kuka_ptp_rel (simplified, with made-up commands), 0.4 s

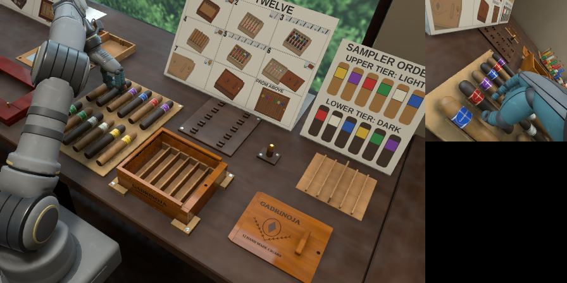R joints -16 49 37 62 -52 106 139, 488 191 27, 0 -2 -100, -1 -100 2, 14, tips 13 21 104, 13 58 105, 5 36 62. Torso joints 449. Base. Camera -89 -425 656, 63 33 -71, 53 -85 8

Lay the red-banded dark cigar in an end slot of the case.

PTP_REL {A1 0.08, A2 0.06, A3 -0.26, A4 0.89, A5 -0.13, A6 -0.91, A7 0.04}
GRIP(7.1)
SET_thumb({thumb_x -0.1, thumb_y 4.1, thumb_z 0.0})
SET_index({index_x 0.2, index_y -6.1, index_z 0.5})
